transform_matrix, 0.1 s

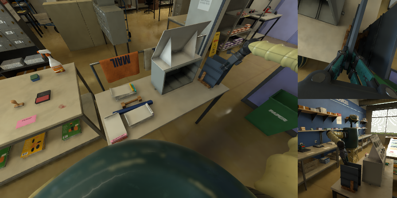R 969 -529 238, 25 19 -95, 59 -80 0, 8. Base. Head 8 51. Camera 125 9 765, 62 9 -78, 14 -99 0
matrix: 0.766 0.594 0.247 0.969 0.564 -0.805 0.186 -0.529 0.309 -0.003 -0.951 0.238; gripper: 0.008
base: 0.000 0.000 0.000
head: 0.136 0.897

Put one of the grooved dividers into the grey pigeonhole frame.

matrix: 0.763 0.597 0.248 0.969 0.568 -0.802 0.185 -0.529 0.309 -0.001 -0.951 0.263; gripper: 0.000
head: 0.138 0.897
